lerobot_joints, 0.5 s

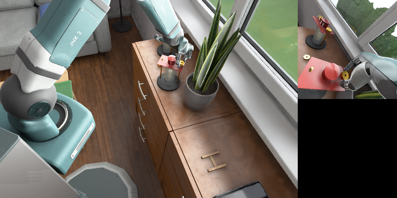R joints 27 43 103 -3 0, 619 -260 165, -1 0 -100, 89 -45 -1, 16, tips 12 24 125, 19 67 126, 6 44 70. Torso joints 763. Base. Camera -89 -353 810, 56 19 -80, 37 -93 3
{"j1.pos": 27.0, "j2.pos": 42.7, "j3.pos": 102.9, "j4.pos": -2.7, "j5.pos": -0.1, "grip.pos": 17, "thumb_x.pos": 11.9, "thumb_y.pos": 24.3, "thumb_z.pos": 124.6, "index_x.pos": 19.0, "index_y.pos": 67.3, "index_z.pos": 125.7, "middle_x.pos": 6.5, "middle_y.pos": 43.8, "middle_z.pos": 70.1, "t1.pos": 762.6, "forward.pos": 0.0, "left.pos": 0.0, "turn_left.pos": 0.0}

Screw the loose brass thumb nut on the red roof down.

{"j1.pos": 27.1, "j2.pos": 42.7, "j3.pos": 102.9, "j4.pos": -2.7, "j5.pos": -0.1, "grip.pos": 0, "thumb_x.pos": 6.1, "thumb_y.pos": 41.6, "thumb_z.pos": 123.7, "index_x.pos": 25.2, "index_y.pos": 51.1, "index_z.pos": 123.8, "middle_x.pos": 6.4, "middle_y.pos": 43.7, "middle_z.pos": 70.2, "t1.pos": 762.6, "forward.pos": 0.0, "left.pos": -0.1, "turn_left.pos": 0.0}
